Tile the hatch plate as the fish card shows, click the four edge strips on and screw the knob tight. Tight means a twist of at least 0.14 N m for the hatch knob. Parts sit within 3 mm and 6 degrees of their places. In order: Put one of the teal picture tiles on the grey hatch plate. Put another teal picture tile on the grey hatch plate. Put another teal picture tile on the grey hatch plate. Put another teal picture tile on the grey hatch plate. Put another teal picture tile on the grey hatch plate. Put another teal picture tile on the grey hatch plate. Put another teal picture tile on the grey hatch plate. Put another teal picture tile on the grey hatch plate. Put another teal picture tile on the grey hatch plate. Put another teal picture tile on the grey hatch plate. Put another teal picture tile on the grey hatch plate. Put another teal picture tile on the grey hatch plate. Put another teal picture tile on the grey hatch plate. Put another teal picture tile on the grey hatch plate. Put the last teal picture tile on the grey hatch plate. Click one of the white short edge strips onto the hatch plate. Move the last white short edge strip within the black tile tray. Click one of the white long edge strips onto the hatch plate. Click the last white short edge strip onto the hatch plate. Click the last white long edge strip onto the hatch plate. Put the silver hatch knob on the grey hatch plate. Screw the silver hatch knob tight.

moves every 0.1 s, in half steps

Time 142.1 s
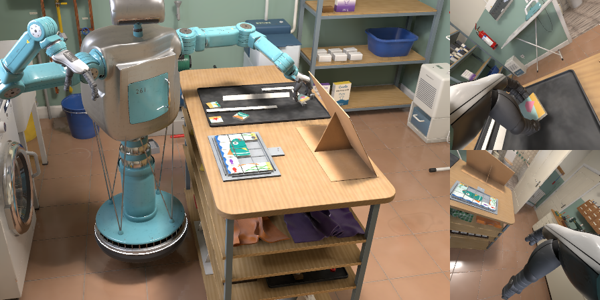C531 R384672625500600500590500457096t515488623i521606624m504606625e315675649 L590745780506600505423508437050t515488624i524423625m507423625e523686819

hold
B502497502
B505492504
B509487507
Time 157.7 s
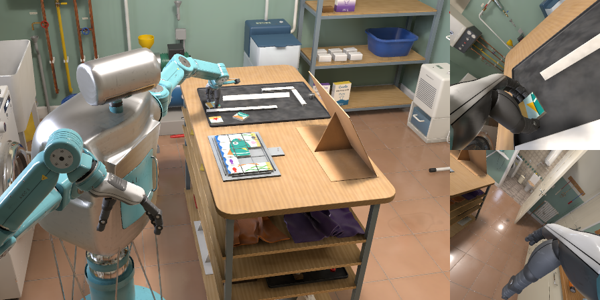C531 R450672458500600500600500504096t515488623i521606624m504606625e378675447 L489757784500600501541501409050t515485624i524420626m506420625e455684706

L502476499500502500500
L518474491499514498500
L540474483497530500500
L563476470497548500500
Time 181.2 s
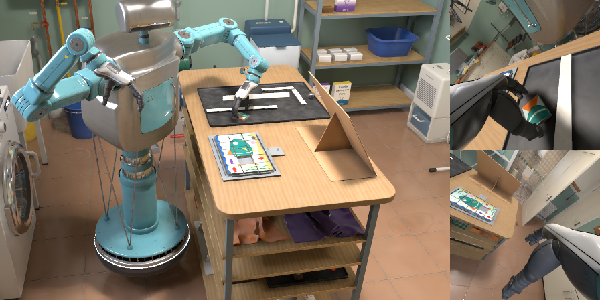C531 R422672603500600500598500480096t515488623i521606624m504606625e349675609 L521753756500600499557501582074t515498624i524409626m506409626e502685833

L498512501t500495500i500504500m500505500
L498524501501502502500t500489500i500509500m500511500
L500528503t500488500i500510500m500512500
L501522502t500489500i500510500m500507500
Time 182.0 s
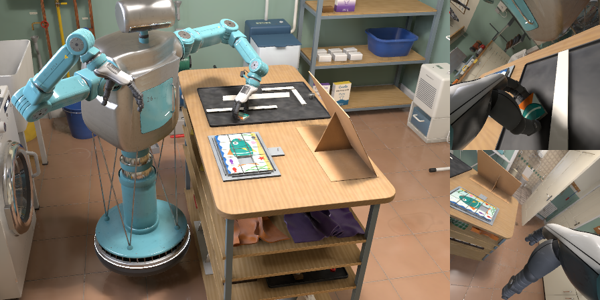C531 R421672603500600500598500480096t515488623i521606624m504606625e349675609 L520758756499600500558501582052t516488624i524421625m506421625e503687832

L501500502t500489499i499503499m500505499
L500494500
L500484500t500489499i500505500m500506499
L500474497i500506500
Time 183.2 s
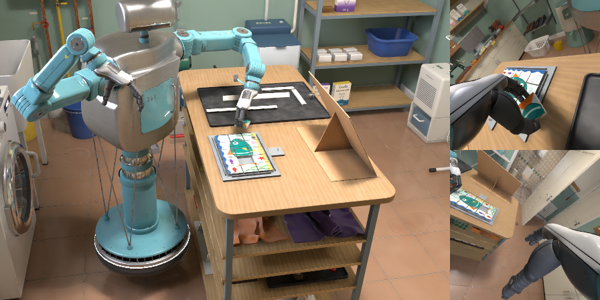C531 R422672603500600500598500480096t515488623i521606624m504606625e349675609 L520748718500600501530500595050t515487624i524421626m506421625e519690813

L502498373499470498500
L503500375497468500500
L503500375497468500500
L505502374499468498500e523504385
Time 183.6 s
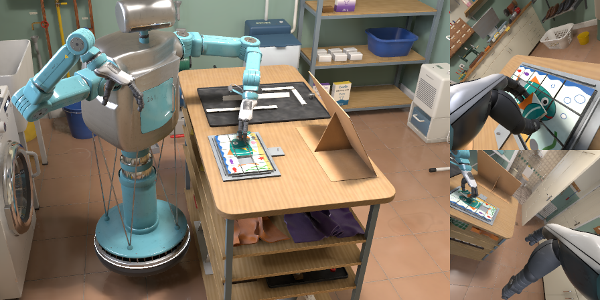C531 R422672603500600500598500480096t515488623i521606624m504606625e349675609 L521747692499600500508500600050t515487624i524421626m506421625e527693791

L505506374499466498500
L506510378499466498500
L505512396499472498500
L505514416499478498500
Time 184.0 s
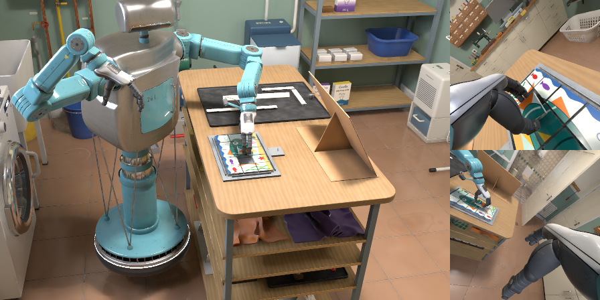C531 R422672603500600500598500480096t515488623i521606624m504606625e349675609 L522749669499600500487500599050t515487624i524421626m506421625e528694766

L505518444499484498500
L503518468500490500500
L503514488
L502506496500498497500
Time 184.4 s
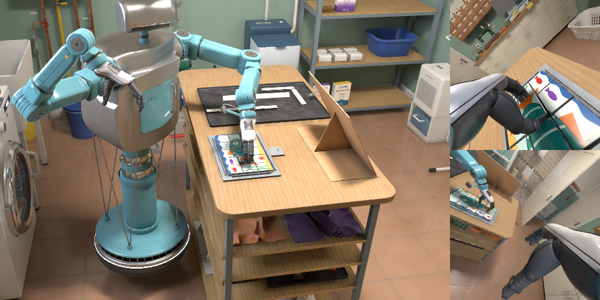C531 R422672603500600500598500480096t515488623i521606624m504606625e349675609 L522752662499600500481500598050t515487624i524421626m506421625e527697758

hold
hold
L501504502
L502506503t502489499
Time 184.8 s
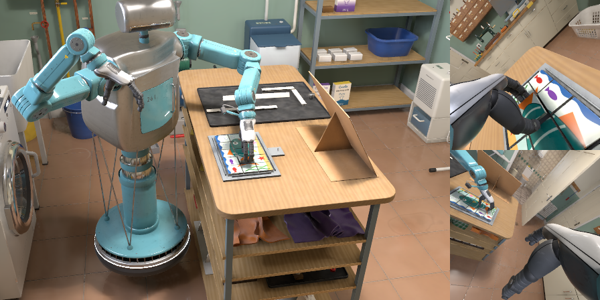C531 R422672603500600500598500480096t515488623i521606624m504606625e349675609 L522753662500600500480500598050t515487624i524421626m506421625e527697758

L502508503
L501506502
L500504500
hold
hold
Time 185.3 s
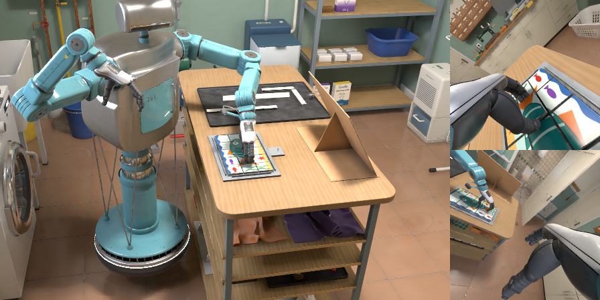C531 R422672603500600500598500480096t515488623i521606624m504606625e349675609 L522754663500600500480500598050t516487624i524421626m506422625e526697758

L500502500t500492500i500504500m500504500
Lt500497500i500501500m500501500
Lt500501500i500499500m500499500
Lt500501500i500499500
L500500500t500502500i500498500m500498500
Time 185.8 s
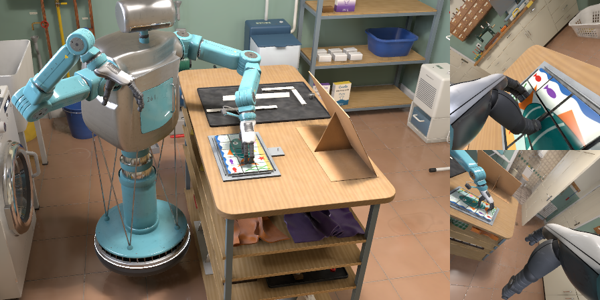C531 R422672603500600500598500480096t515488623i521606624m504606625e349675609 L522754663500600500480500598053t516488624i524420626m506420625e526698758

Lt500502500i500497500m500498500
Lt500505500i500494500m500494500
Lt499507500i500492500m500492500
Lm500493500
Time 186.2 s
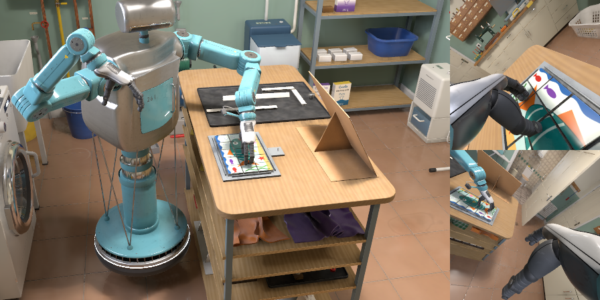C531 R422672603500600500598500480096t515488623i521606624m504606625e349675609 L522754662500600500480500598064t516493625i524414626m506415625e526698758

hold
Lt500501500
L500502500
hold
L500498500
L500492500
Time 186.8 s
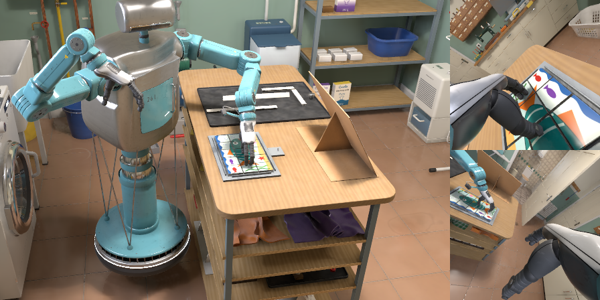C531 R422672603500600500598500480096t515488623i521606624m504606625e349675609 L522754663500600500480500598070t515496624i524411626m506411625e526698758

L500484500
L503476500e504480502
L514454502
L524438505
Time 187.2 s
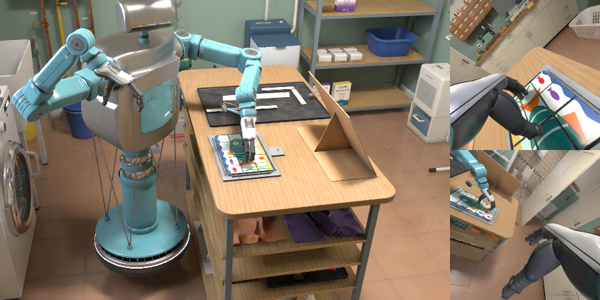C531 R422672603500600500598500480096t515488623i521606624m504606625e349675609 L523749663501600500480500598070t515496625i524411626m506411625e527694758

L518452504498502501500
hold
hold
hold
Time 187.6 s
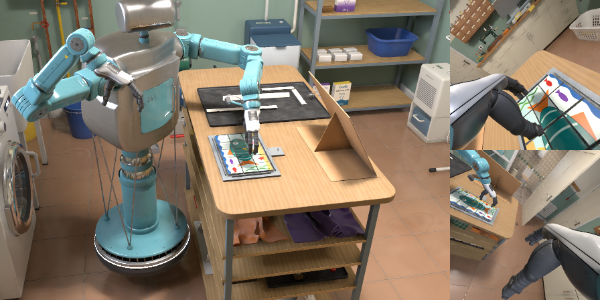C531 R422672603500600500598500480096t515488623i521606624m504606625e349675609 L526743663500600499481500598070t515496625i524411626m506411625e528691760

hold
L514500512500490500500t500497500i500501500m500503500
L529500528500480500500t500492500i500507500m500508500
L546502548500468500500t500488500i500511500m500511500
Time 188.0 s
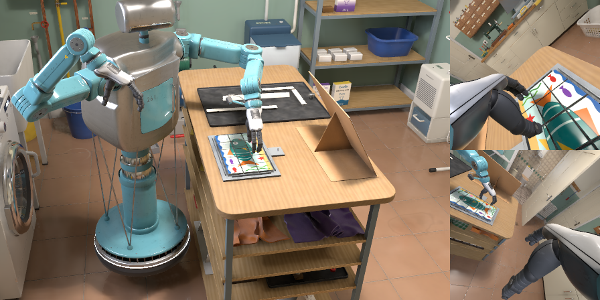C531 R422672603500600500598500480096t515488623i521606624m504606625e349675609 L530743667500600499472501596060t516491625i524415626m506416625e528691762

L560502563500458500500i500510500m500505500
L573502580500448500500t500497500i500504500m500505500e505492566
L578502594500442500500t500502500m500501500e503490573
L578502604500440500500t500497499i499503499m500504499
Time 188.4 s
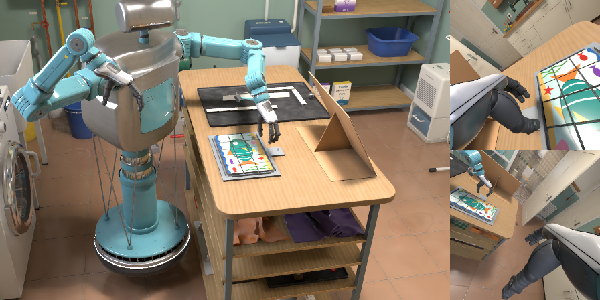C531 R421672603500600500598500480096t515488623i521606624m504606625e349675609 L545743684500600499438501579049t516486625i524422626m506422625e529690775

L575504606502440499500t500499500i500501500m500501500
L569502608502442499500t500498500i500502500m500502500
L563502610501442502500i500499500m500499500
L559504616501442502500e487492562
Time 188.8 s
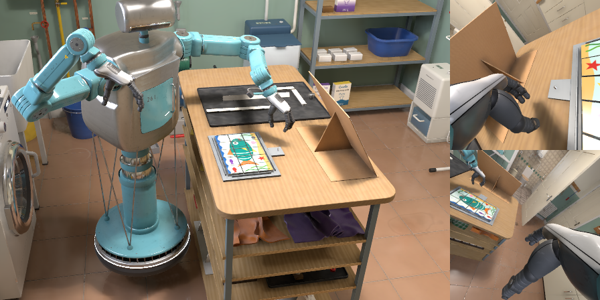C531 R421672603500600500598500480096t515488623i521606624m504606625e349675609 L559744707500600499411500546046t516484624i524423625m506423625e527691790

L557504615502444499500e484490562
L552502619502444499500e482492559
L546504621501444502500e479496556
L540504623500444500500e478496551
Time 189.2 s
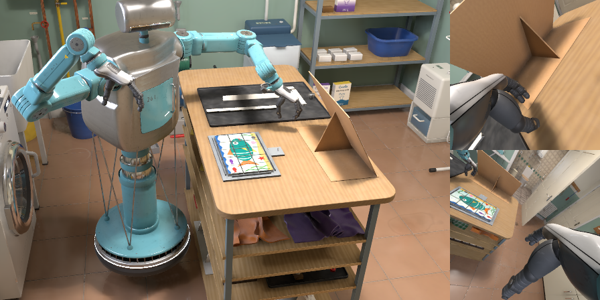C531 R421672603500600500598500480096t515488623i521606624m504606625e349675609 L570744732500600499400500507046t516484624i524423625m506422625e524689803

L535504624502444499500
L529504626502442499500
L525504626501442502500
L519506626501442502500
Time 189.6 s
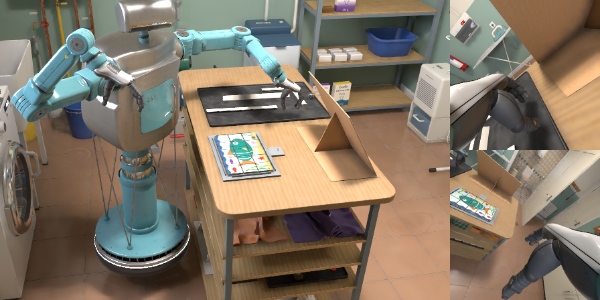C531 R422672603500600500598500480096t515488623i521606624m504606625e349675609 L575745759500600500406500465046t516484624i524423625m506422625e518689814

L515506626500440500500
L509506628502438499500
L502506629502438499500
L496506628500436500500
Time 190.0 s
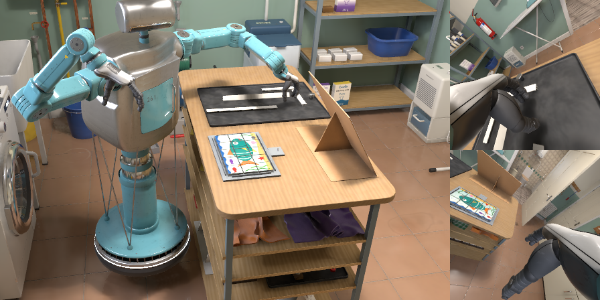C531 R422672603500600500598500480096t515488623i521606624m504606625e349675609 L577746786501600500430500428046t516484624i524423625m506422625e512688822

L493506628501434502500
L488508624501434502500
L483510620503432500500
L478512617502430499500
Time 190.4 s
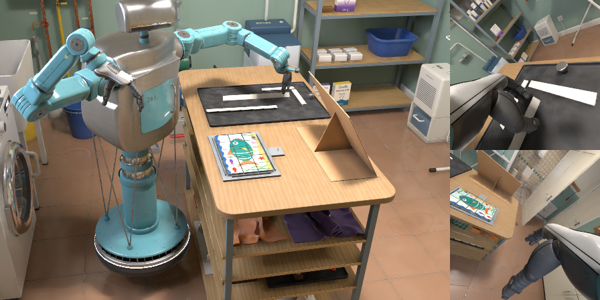C531 R422672603500600500598500480096t515488623i521606624m504606625e349675609 L574748812500600500473500404046t516484624i524423625m506422625e508687827

L475512606500432500500
L476514588500442500500
L482514566501454502500
L488516544503468500500
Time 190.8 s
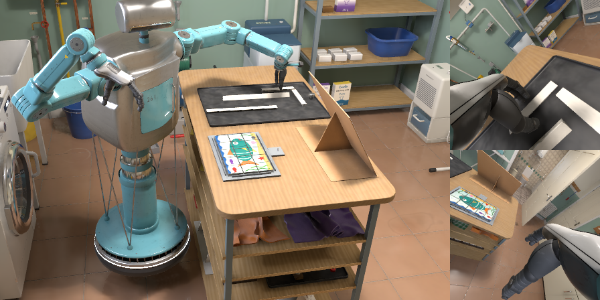C531 R421672603500600500598500480096t515488623i521606624m504606625e349675609 L570751829500600500512500401046t516484624i524423625m506422625e506687829

L492514526502480499500
L496510511500490500500
L498504504
hold
hold
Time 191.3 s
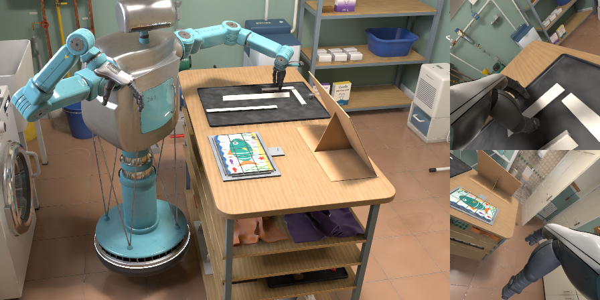C531 R422672603500600500598500480096t515488623i521606624m504606625e349675609 L569753831500600500519500402046t516484624i524423625m506422625e506687829

L500508500t499494500i500505500m500505500
L500518500t499489500i500511500m500511500
L500520500t500488500i500512500m500512500
L500516500t500489500i500511500m500512500
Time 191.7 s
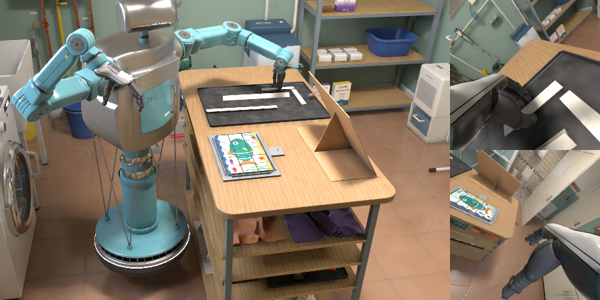C531 R422672603500600500598500480096t515488623i521606624m504606625e349675609 L569756831500600500518500402024t515473624i524434625m506434625e507688828

L500510500t500498500i500501500m500501500
L500504500t500495498i500502499m500502499
L500498500t501490497i499504498m500503498
L500492500
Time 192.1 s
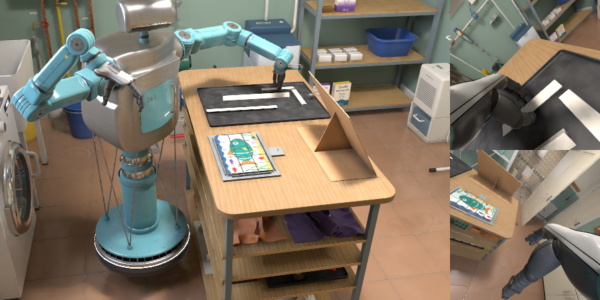C531 R422672603500600500598500480096t515488623i521606624m504606625e349675609 L569756831500600500518500402020t515470624i524435625m507435625e507688828

L500484500i499505499m500505499
L500478497500502500500
L504472482500512500500
L511468462500524500500
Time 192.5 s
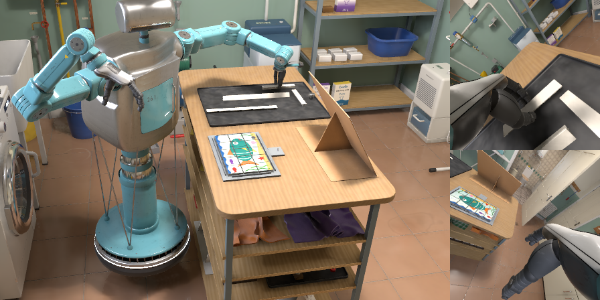C531 R422672603500600500598500480096t515488623i521606624m504606625e349675609 L569752829500600500513500401020t515470624i523436625m507436625e506687829

L518472434500538500500
L521478414500550500500
L523484400500556500500e515496486
L522488396500556500500e518496481
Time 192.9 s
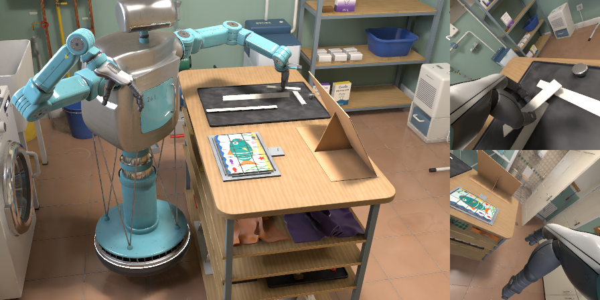C531 R422672603500600500598500480096t515488623i521606624m504606625e349675609 L574747811500600500477500403020t515470624i523436625m507436625e508687827

L518490394500554500500
L515494394500554500500
L512494393498552501500
L509494393498550501500
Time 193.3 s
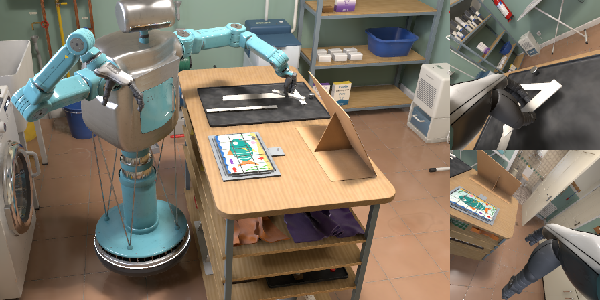C531 R422672603500600500598500480096t515488623i521606624m504606625e349675609 L577746788500600500442500418020t515470624i523436625m507436625e513687822

L507494392500548500500
L504496392499548498500
L501498392499546498500e525500464
L497498392498546501500
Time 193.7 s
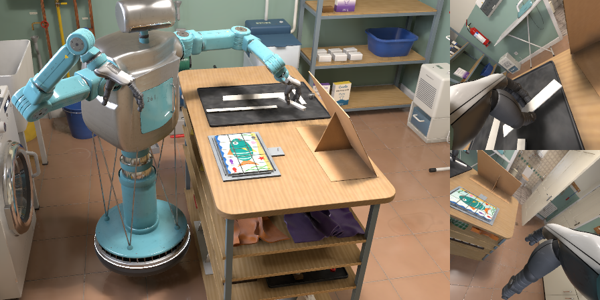C531 R422672603500600500598500481096t515488623i521606624m504606625e349675609 L577745766500600501418501442020t515470624i523436625m507436625e518689815

L494498392498546501500
L491498392500544500500
L488500394500544500500
L485500394500544500500
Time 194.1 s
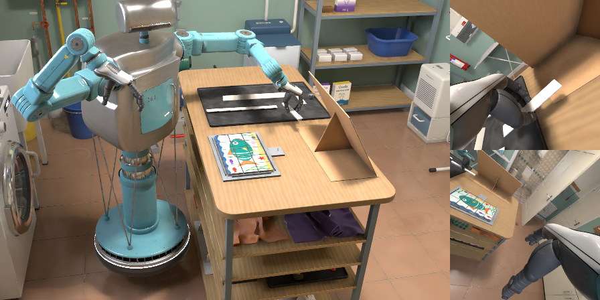C531 R422672603500600500598500480096t515488623i521606624m504606625e349675609 L575745743500600501404500472020t515470624i523436625m507436625e523690805

L482500393498542501500e520500447
L481500394498542501500e517500450
L476498395499542498500e516500448
L472502396499544498500e513504448
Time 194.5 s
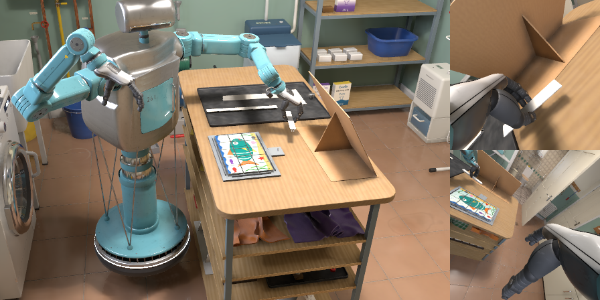C531 R422672603500600500598500480096t515488623i521606624m504606625e349675609 L570745721500600501400500502020t515470624i523436625m507436625e527690794

L470502397498544501500e512504446
L469500398498542501500e510504443
L466500398500542500500e508504441
L463500398499542498500e506502441
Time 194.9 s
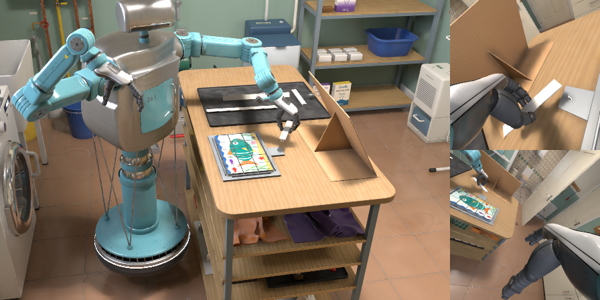C531 R422672603500600500598500480096t515488623i521606624m504606625e349675609 L564745699500600501406500533020t515470624i523436625m507436625e529691782

L460504400500542500500
L455502401498544501500
L452502403498544501500
L451504404497544500500
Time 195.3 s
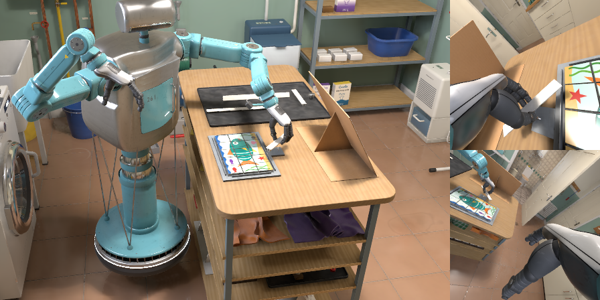C531 R422672603500600500598500480096t515488623i521606624m504606625e349675609 L555745681500600501418499558020t515470624i523436625m507436625e529692768

L449506406499544498500e491500434
L446506408500544500500
L443504408500544500500
L440506410498544501500
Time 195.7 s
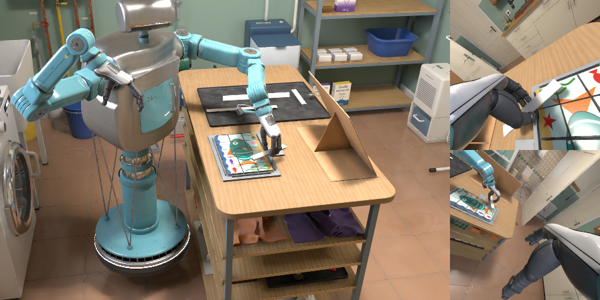C531 R422672603500600500598500480096t515488623i521606624m504606625e349675609 L543747659500600501444499583020t515470624i523436625m507436625e526693754

L437508412498546501500
L437512417498546501500
L444514429499540498500i500504499m499505498e472508439
L455514444499534498500e474506449
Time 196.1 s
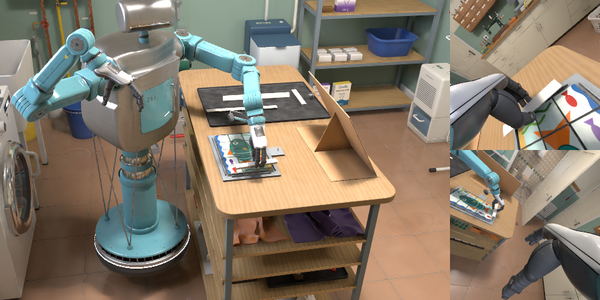C531 R422672603500600500598500480096t515488623i521606624m504606625e349675609 L530749643500600501471499596020t515471624i524436625m506436625e520695740

L470514463499524498500e479508466
L482514479498514501500e486510481
L493508490
hold
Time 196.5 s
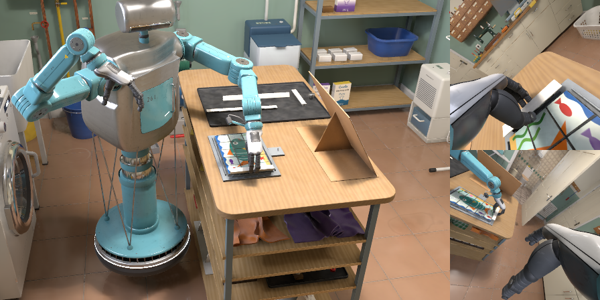C531 R422672603500600500598500480096t515488623i521606624m504606625e349675609 L527751639500600500480500598020t515471624i524436625m506436625e517696734

L500502500
hold
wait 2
L500502503499502498500
L501504504
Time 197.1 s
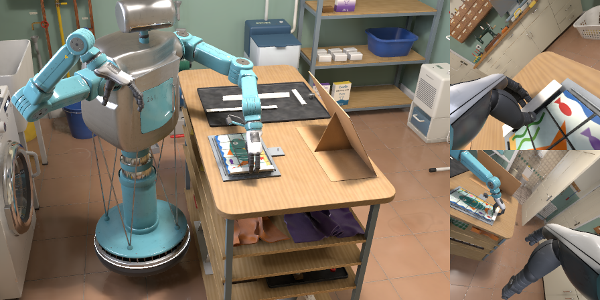C531 R422672603500600500598500480096t515488623i521606624m504606625e349675609 L527752639500600500481501598020t515471624i524436625m506436625e517697735

L502506503
L500506500
hold
L500500500
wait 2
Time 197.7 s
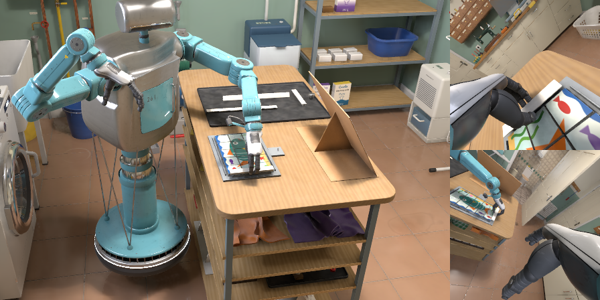C531 R422672603500600500598500480096t515488623i521606624m504606625e349675609 L527753640500600499481501598020t515471624i524436625m506436625e517697735

L500506500500502500500
L502512499
hold
hold
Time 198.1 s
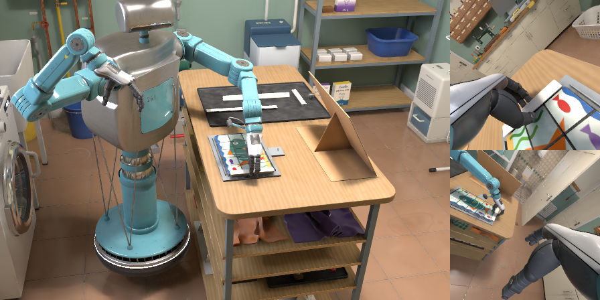C531 R422672603500600500598500480096t515488623i521606624m504606625e349675609 L527754639500600499482501598020t515471624i524436625m506436625e517698735

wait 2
L498502501t500494498i500503499m500503498
Lt500498500i500501500m500501500
L500504500t500501500i500499500m500499500
Lt500501500i500499500m500499500
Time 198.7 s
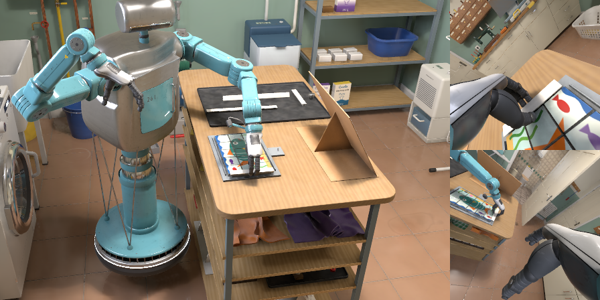C531 R421672603500600500598500480096t515488623i521606624m504606625e349675609 L527754639500600499482501598021t515471624i524435625m506435625e517698735

L500502500t500502500i500498500m500498500
L500496500t500503500i500498500m500498500
L500490500t500504500i500498500m500498500
L500484500m500498500
